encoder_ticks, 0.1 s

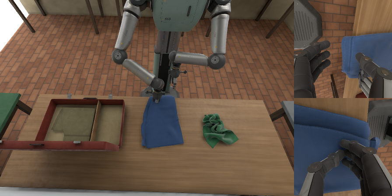R joints 48 24 -88 86 -69 -37 -36, 401 -92 33, 0 -1 -100, -100 0 0, 0, tips 0 -5 144, 23 3 146, 0 9 148, -23 3 146. L joints 58 6 -124 114 -83 -62 31, 267 48 88, 34 0 -94, 94 0 34, 53, tips 0 36 145, 23 -34 147, 0 -35 146, -23 -34 147. Torso joints 939. Base. Camera 1019 -159 1100, -51 -1 -86, -3 100 1
2589,2322,1044,3025,1266,1630,1639,0,0,-5,144,23,3,146,0,9,148,-23,3,146,2713,2112,640,3342,1102,1348,2403,53,0,36,145,23,-34,147,0,-35,146,-23,-34,147,939,0,0,2048

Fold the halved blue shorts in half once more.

2591,2322,1045,3024,1264,1632,1639,20,0,-24,146,23,22,147,0,24,148,-23,22,147,2713,2112,640,3342,1103,1348,2402,53,0,36,146,23,-35,147,0,-35,146,-23,-35,146,939,0,0,2048
